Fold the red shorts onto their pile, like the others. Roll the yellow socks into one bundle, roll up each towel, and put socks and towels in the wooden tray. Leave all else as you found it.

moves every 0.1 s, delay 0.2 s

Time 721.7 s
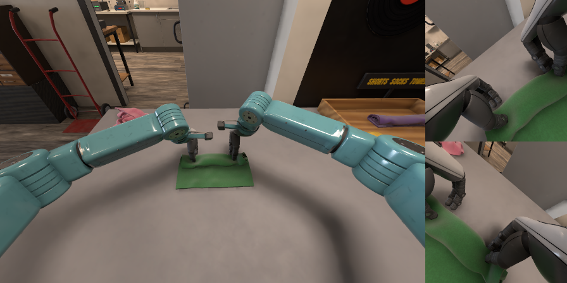C543 R518611354492595471496529596003t515530625i522548625m503548626e581560299 L483611353510598486503486401023t515473625i521436626m504435625e416566296 E500543

L500504500494500500500i500506500m500505500
L500504500493500500500t500494500i500507500m500505500
L500504499493500500500t500499499i500508499m500505500
L500503499494500500500i500509499m500506500
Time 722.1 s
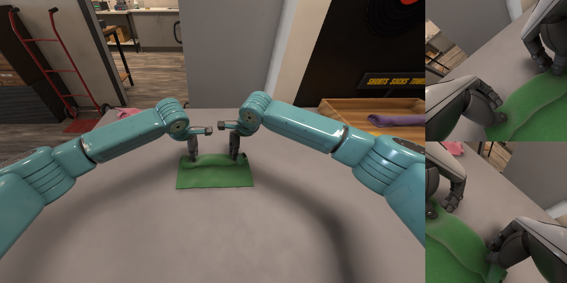C543 R518611354492595471496529596003t515530625i522548625m503548626e581560299 L483612352511597478503478403016t515471625i521441626m504439626e417566297 E500543

L500503499i500509498m500506499
Li500508498m500507499
Li499506498m500507499
hold
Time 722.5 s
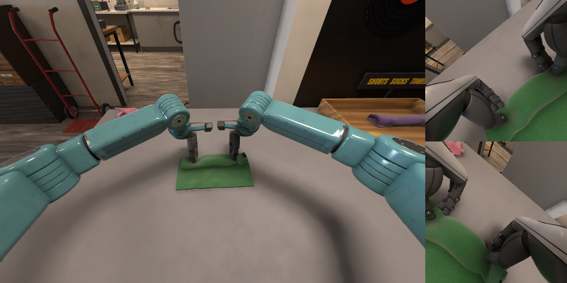C543 R518611354492595471496529596003t515530625i522548625m503548626e581560299 L483612352511595472503471404012t515473625i522448626m504445626e419565298 E500543

Lm501507500
Lt501485496i499508497m501504497
Lt503472491i498515493m501508495
Lt504464486i497520490m501510493
